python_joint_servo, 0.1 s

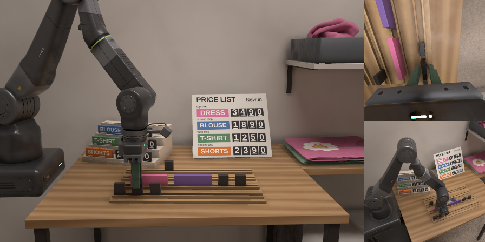R joints 19 44 97 0 39 -15, 468 -209 855, 0 0 -100, -6 -100 0, 24. Torso joints 465. Base. Camera 572 -1167 1225, 2 98 -20, 100 -3 -1
arm.servo_j([0.330, 0.768, 1.689, -0.004, 0.679, -0.268])
arm.gripper.move(0.024)
torso.move(0.465)
base.move(0.000, 0.000, 0.000)

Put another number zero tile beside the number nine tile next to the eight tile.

arm.servo_j([0.329, 0.793, 1.692, -0.004, 0.653, -0.267])
arm.gripper.move(0.000)
